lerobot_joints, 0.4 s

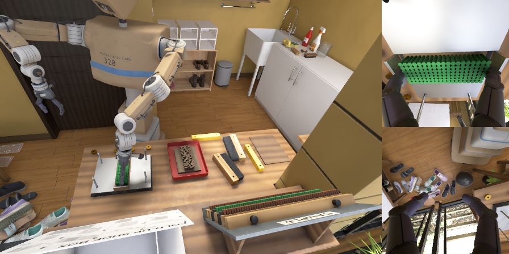R joints 111 46 -117 120 -72 5 69, 336 -306 985, 0 0 -100, -5 100 0, 69, tips 0 -43 146, 0 43 146. L joints 81 1 -121 39 -51 23 -21, 508 136 844, 4 -20 -98, 94 34 -3, 126, tips 0 85 140, 0 -87 137. Torso joints 573. Base. Camera 1018 505 1689, -73 -8 -68, -18 98 8
{"right_j1.pos": 110.6, "right_j2.pos": 45.7, "right_j3.pos": -117.4, "right_j4.pos": 120.4, "right_j5.pos": -72.2, "right_j6.pos": 5.5, "right_j7.pos": 69.1, "right_grip.pos": 55, "right_thumb_x.pos": 0.0, "right_thumb_y.pos": -43.2, "right_thumb_z.pos": 145.6, "right_index_x.pos": 0.0, "right_index_y.pos": 42.6, "right_index_z.pos": 146.4, "left_j1.pos": 81.1, "left_j2.pos": 1.3, "left_j3.pos": -121.5, "left_j4.pos": 39.2, "left_j5.pos": -50.8, "left_j6.pos": 23.3, "left_j7.pos": -21.4, "left_grip.pos": 100, "left_thumb_x.pos": 0.0, "left_thumb_y.pos": 84.9, "left_thumb_z.pos": 140.1, "left_index_x.pos": 0.0, "left_index_y.pos": -87.1, "left_index_z.pos": 137.3, "t1.pos": 572.8, "forward.pos": 0.0, "left.pos": 0.0, "turn_left.pos": 0.0}

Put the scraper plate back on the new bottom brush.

{"right_j1.pos": 110.7, "right_j2.pos": 45.9, "right_j3.pos": -117.4, "right_j4.pos": 120.7, "right_j5.pos": -72.2, "right_j6.pos": 5.4, "right_j7.pos": 69.2, "right_grip.pos": 55, "right_thumb_x.pos": 0.0, "right_thumb_y.pos": -44.0, "right_thumb_z.pos": 145.6, "right_index_x.pos": 0.0, "right_index_y.pos": 42.9, "right_index_z.pos": 146.4, "left_j1.pos": 81.7, "left_j2.pos": 1.7, "left_j3.pos": -121.1, "left_j4.pos": 40.1, "left_j5.pos": -51.4, "left_j6.pos": 23.4, "left_j7.pos": -21.3, "left_grip.pos": 100, "left_thumb_x.pos": 0.0, "left_thumb_y.pos": 83.2, "left_thumb_z.pos": 141.1, "left_index_x.pos": 0.0, "left_index_y.pos": -84.1, "left_index_z.pos": 139.3, "t1.pos": 572.8, "forward.pos": 0.0, "left.pos": 0.0, "turn_left.pos": 0.0}
